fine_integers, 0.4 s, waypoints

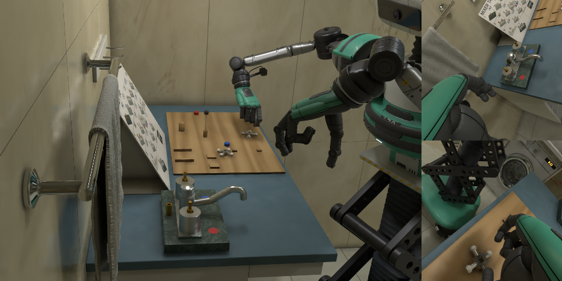R 178 -570 51, -1 0 -100, 5 100 0, 27, tips 16 18 106, 16 76 108, 6 43 74, -10 40 66, -21 39 59. L 531 174 320, 0 0 -100, -49 87 0, 69, tips 15 -4 125, 24 -89 126, 6 -89 126, -10 -40 66, -21 -39 60. Base. Camera 1053 780 669, -43 -81 -39, -89 45 5
17798,-57020,5135,-800,-31321,-45,2704,1576,1782,10623,1628,7641,10762,638,4331,7426,-987,4019,6622,-2099,3934,5923,53125,17428,32006,-8008,30375,-16,6942,1481,-446,12452,2401,-8895,12589,648,-8881,12571,-972,-4027,6594,-2114,-3930,5953,0,0,0

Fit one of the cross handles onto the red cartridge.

17939,-57120,369,-813,-31357,10,2670,1568,1771,10606,1569,7648,10745,639,4328,7357,-992,4024,6657,-2078,3948,5869,53113,17440,32007,-8007,30378,-16,6933,1488,-456,12454,2398,-8914,12588,653,-8899,12573,-979,-4034,6567,-2087,-3929,5954,-2,-2,-1
